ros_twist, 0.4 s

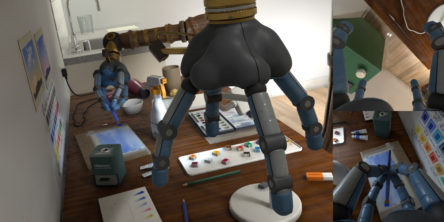R 812 -153 133, 21 75 -63, 59 -61 -52, 8, tips 0 -14 177, 14 2 177, 2 14 177, -14 -2 176. L 680 661 288, 0 0 -100, 0 -100 0, 195, tips 0 110 179, 110 0 179, 0 -110 179, -110 0 179. Base. Camera 848 1082 526, -17 -93 -34, -97 22 -12

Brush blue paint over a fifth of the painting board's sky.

right_twist: {linear: {x: -0.001, y: 0.011, z: -0.025}, angular: {x: 0.04, y: -0.02, z: 0.00}}
right_gripper: {position: 0.000}
right_thumb: {thumb_x: 0.000, thumb_y: 0.000, thumb_z: 0.000}
right_index: {index_x: 0.000, index_y: 0.000, index_z: 0.000}
right_middle: {middle_x: 0.000, middle_y: 0.000, middle_z: 0.000}
right_ring: {ring_x: 0.000, ring_y: 0.000, ring_z: 0.000}
left_twist: {linear: {x: 0.000, y: 0.000, z: 0.000}, angular: {x: 0.00, y: 0.00, z: 0.00}}
left_gripper: {position: 0.195}
left_thumb: {thumb_x: 0.000, thumb_y: 0.000, thumb_z: 0.000}
left_index: {index_x: 0.000, index_y: 0.000, index_z: 0.000}
left_middle: {middle_x: 0.000, middle_y: 0.000, middle_z: 0.000}
left_ring: {ring_x: 0.000, ring_y: 0.000, ring_z: 0.000}
cmd_vel: {linear: {x: 0.000, y: 0.000}, angular: {z: 0.000}}
